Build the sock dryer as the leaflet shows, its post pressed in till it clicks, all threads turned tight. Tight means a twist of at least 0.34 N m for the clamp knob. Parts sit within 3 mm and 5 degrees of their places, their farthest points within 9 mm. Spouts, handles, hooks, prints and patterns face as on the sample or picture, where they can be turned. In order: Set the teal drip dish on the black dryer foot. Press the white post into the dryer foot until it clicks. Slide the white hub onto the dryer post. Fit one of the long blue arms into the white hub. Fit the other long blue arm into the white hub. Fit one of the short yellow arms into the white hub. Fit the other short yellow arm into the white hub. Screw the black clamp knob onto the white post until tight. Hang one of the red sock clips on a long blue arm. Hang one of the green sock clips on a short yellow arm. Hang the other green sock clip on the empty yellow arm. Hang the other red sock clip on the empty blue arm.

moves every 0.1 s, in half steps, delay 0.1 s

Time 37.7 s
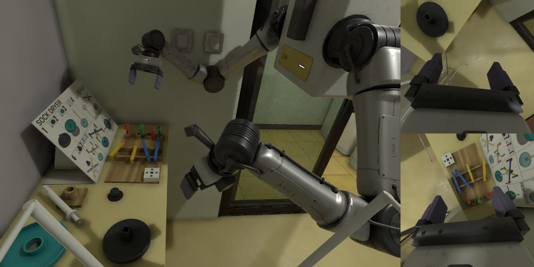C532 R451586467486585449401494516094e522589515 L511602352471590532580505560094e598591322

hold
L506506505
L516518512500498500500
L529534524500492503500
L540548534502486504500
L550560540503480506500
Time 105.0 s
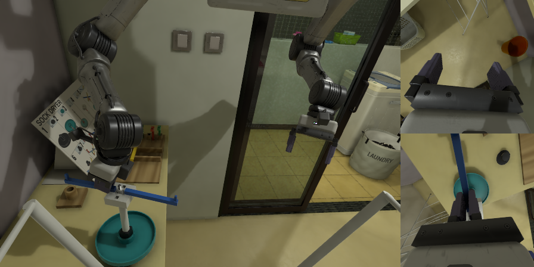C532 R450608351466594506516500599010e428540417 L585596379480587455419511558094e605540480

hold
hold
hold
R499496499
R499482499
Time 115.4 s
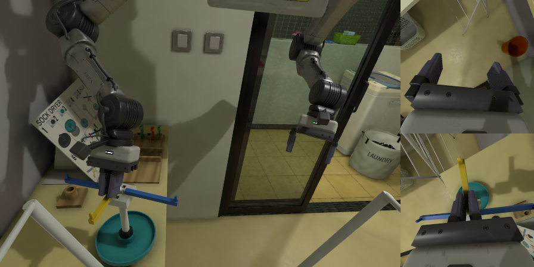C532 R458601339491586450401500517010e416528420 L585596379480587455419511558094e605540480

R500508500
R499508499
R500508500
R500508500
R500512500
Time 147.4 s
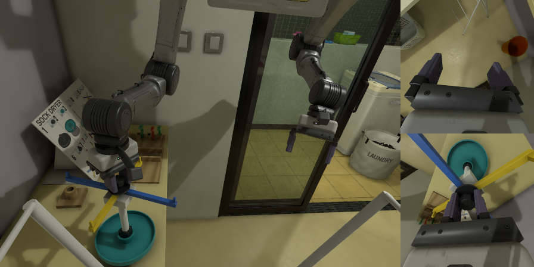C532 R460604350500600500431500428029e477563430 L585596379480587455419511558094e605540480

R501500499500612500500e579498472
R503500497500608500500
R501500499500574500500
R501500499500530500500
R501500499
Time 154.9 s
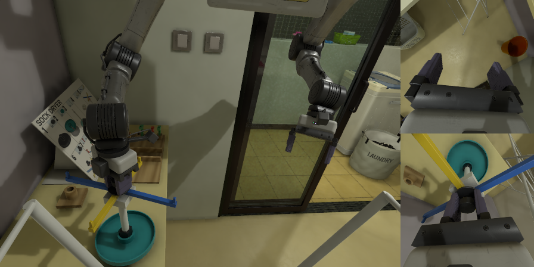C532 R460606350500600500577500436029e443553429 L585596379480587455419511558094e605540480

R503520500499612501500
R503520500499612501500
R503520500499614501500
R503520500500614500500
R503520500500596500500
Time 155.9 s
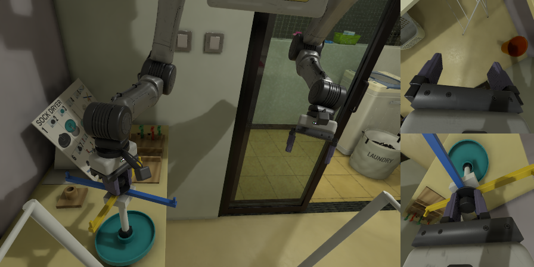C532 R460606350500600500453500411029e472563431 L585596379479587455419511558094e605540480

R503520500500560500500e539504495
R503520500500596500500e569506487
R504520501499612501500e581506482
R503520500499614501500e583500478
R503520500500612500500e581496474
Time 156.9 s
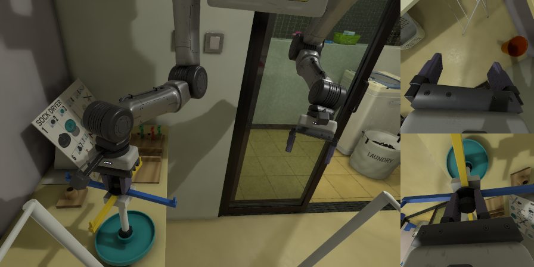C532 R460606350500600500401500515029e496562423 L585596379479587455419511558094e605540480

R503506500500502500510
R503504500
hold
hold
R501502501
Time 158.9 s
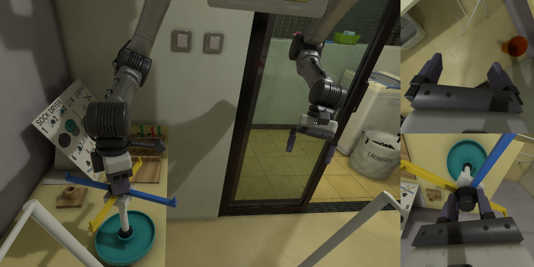C532 R460605350499600500556501417039e451557431 L585596379480587455419511558094e605540480

R500500500500388500500
R500500500500390500500
R500500500501388499500
R500500500501388499500
R499500499500388500500
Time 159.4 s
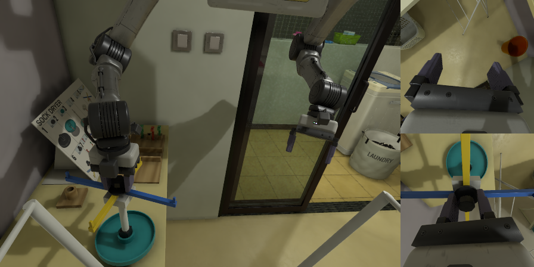C532 R460605350499600500600501507039e436548427 L585596379480587455419511558094e605540480

R500500500500388500500
R500500500500388500500
R500500500500388500500
R500500500500388500500
R500500500500388500500
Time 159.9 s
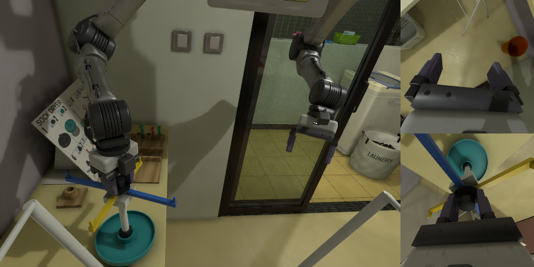C532 R460606350499600500544501590039e426539421 L585596379480587455419511558094e605540480

R500500500500388500500
R500500500500388500500
R500500500501388501500
R500498500501386501500
R501500499500394500500
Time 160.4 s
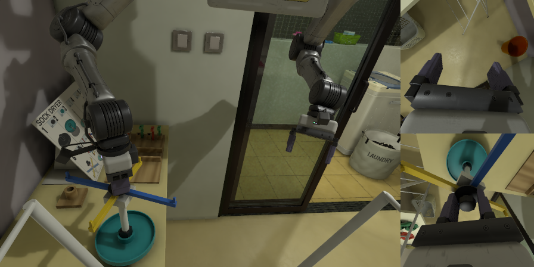C532 R460606350499600500444500583039e420531415 L585596379480587455419511558094e605540480

R500506500500434500500
R500510500500476500500
hold
hold
R500504500500502500477
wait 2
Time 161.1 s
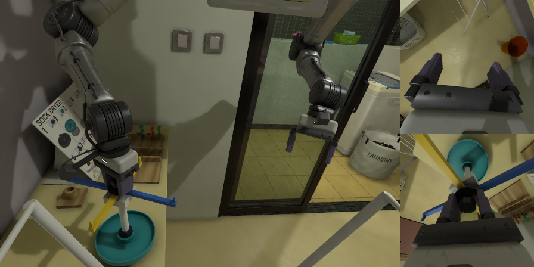C532 R460606350500600500416500554039e418528413 L585596379480587455419511558094e605540480

hold
hold
hold
hold
R503508500
R503512500500502500500
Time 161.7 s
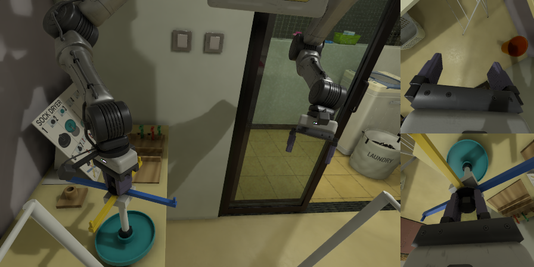C532 R460606350500600500416500554029e418528413 L585596379480587455419511558094e605540480

R503516500500512500500
R503518500500528500500
R504520501500562500500
R504520501500596500500
R504520501500612500500
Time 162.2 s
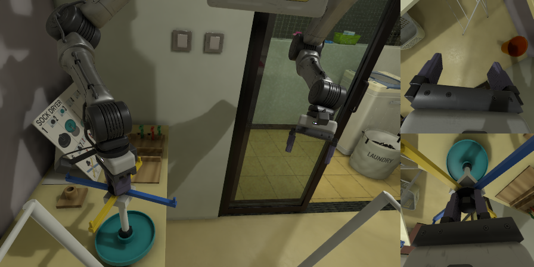C532 R460606350500600500438500578029e419530414 L585596379479587455419511558094e605540480

R503520500499614499500
R503520500499614499500
R504520501499608499500
R504520501499570499500
R504520501499528499500
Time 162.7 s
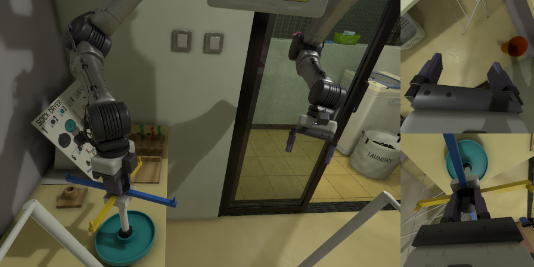C532 R460606350500600500530500595029e424537419 L585596379479587455419511558094e605540480

hold
hold
R504520501497548500500
R504520501497594500500
R503520500497614500500
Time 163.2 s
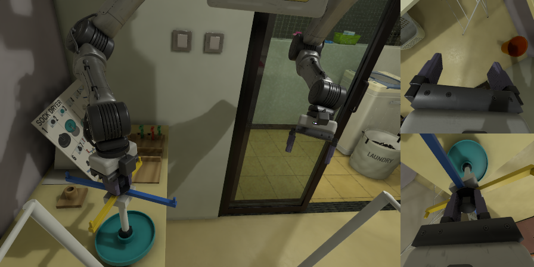C532 R460607350500600500555500583029e425539421 L585596379479587455419511558094e605540480

R503520500497614500500
R504520501497616500500
R504520501499608501500
R504520501499570501500
hold
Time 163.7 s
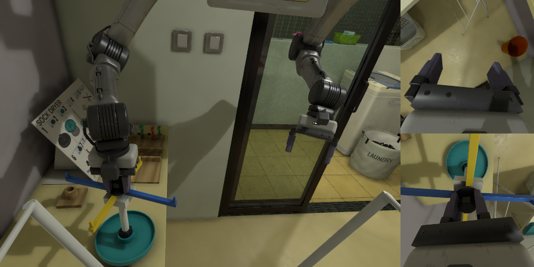C532 R460607350500600500600500501029e435547426 L585596379479587455419511558094e605540480

hold
hold
R504520501499548501500
R504520501499596501500
R504520501499614501500
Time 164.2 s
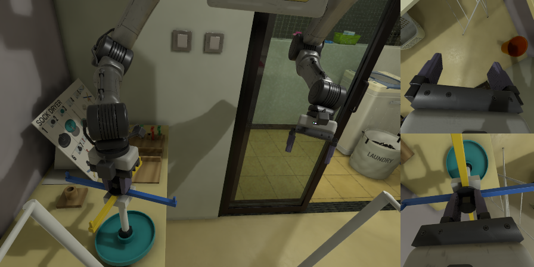C532 R460607350500600500597500474029e437549427 L585596379479587455419511558094e605540480

R503520500499616501500
R504520501500616500500
R504520501500608500500
R504520501500568500500
R504520501500526500500
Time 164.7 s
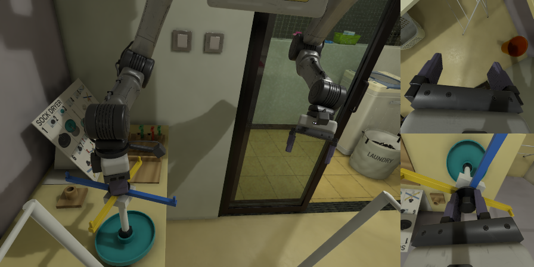C532 R460607350500600500531500405029e454558431 L585596379480587455419511558094e605540480

hold
hold
R504520501500550500500
R504520501500596500500
R504520501500614500500
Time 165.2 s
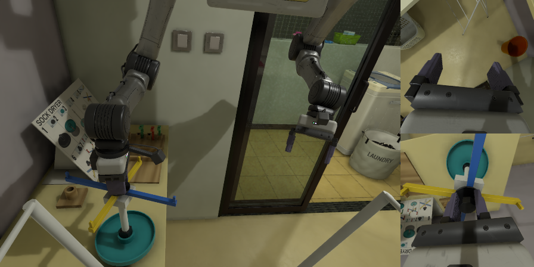C532 R460607350500600500504500400029e459560431 L585596379479587455419511558094e605540480

R504520501499614499500
R504520501499616499500
R504520501500608500500e577508487
R504520501500570500500
hold
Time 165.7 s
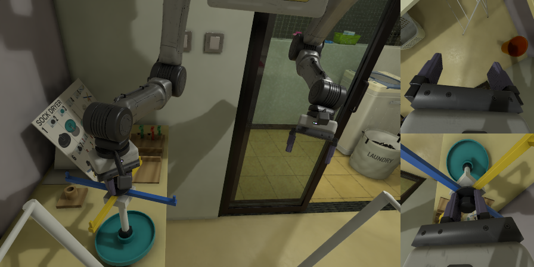C532 R460607350500600500420500441029e480564429 L585596379480587455419511558094e605540480

hold
hold
R504520501500544500500
R504520501499584501500
R504520501499600501500e568494479
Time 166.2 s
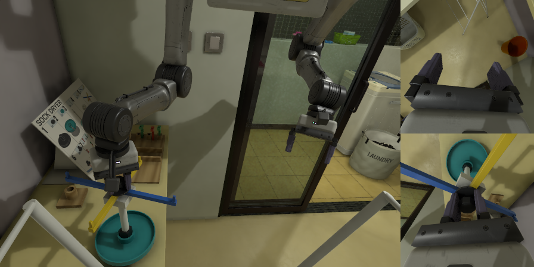C532 R460607350500600500407500462029e485564427 L585596379479587455419511558094e605540480

R503520500499594499500e560492476
R504520501500562500500e539494484
R504520501500526500500
hold
hold
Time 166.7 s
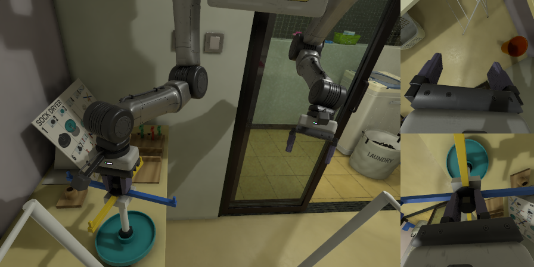C532 R460607350500600500401500513029e497562423 L585596379480587455419511558094e605540480

R501512501500504500500
R501506501500502500510
R500504500
hold
hold
hold
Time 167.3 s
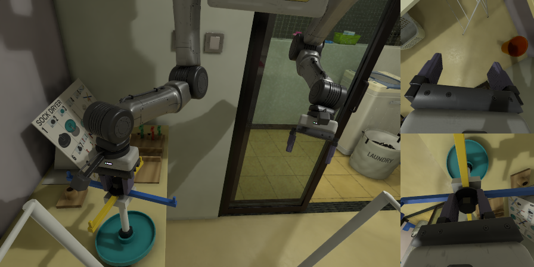C532 R460607349500600500401500514039e497562423 L585596379480587455419511558094e605540480

R500498503
R500494503500494500500
R500494503500456500500
R499498501500416500500e442508528
R496502502500398500500
R499502501500394500500
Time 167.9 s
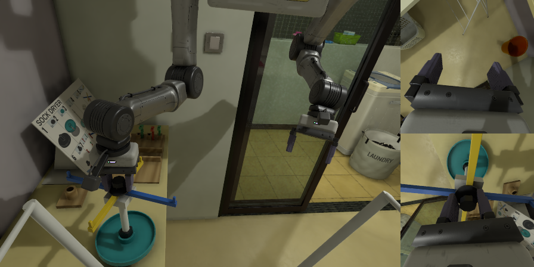C532 R460606350500600500402500482039e491563425 L585596379480587455419511558094e605540480

R500500500500392500500e419498523
R500502500500400500500
R499506501500438500500
R501510501
R503508500501496499500
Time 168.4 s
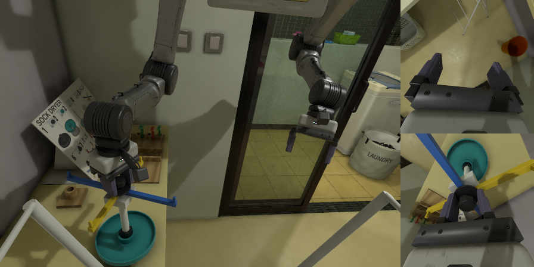C532 R460606350499600500450499414039e473563431 L585596379479587455419511558094e605540480

R500504500500500500500
hold
R500504500500502500477
hold
hold
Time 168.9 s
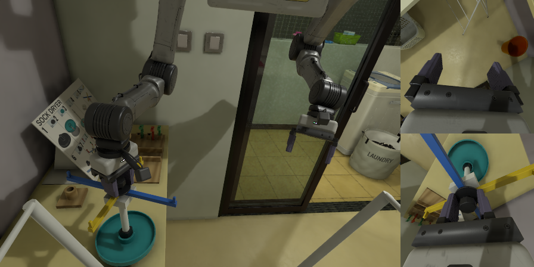C532 R460607350500600500451500413040e473563431 L585596379480587455419511558094e605540480

hold
hold
hold
hold
R500508500
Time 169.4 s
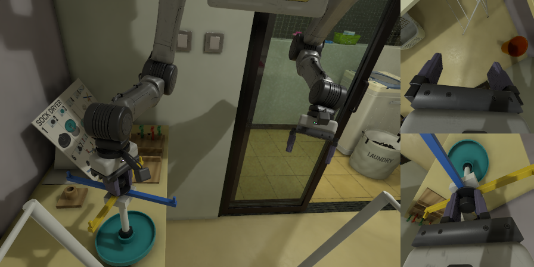C532 R460607350500600500451500413029e473563430 L585596379480587455419511558094e605540480

R501512501
R501516501500512500500
R501520501500526500500
R501520501499544501500
R501520501500556500500e537504496
R501520501500562500500
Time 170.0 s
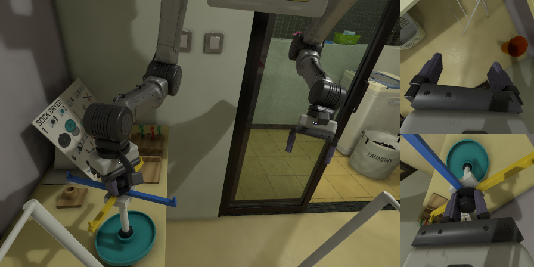C532 R460607350500600500434500425029e476563430 L585596379480587455419511558094e605540480

R501520501500564500500
R501520501500566500500
R501520501500562500500
R503520503500542500500
R502520504
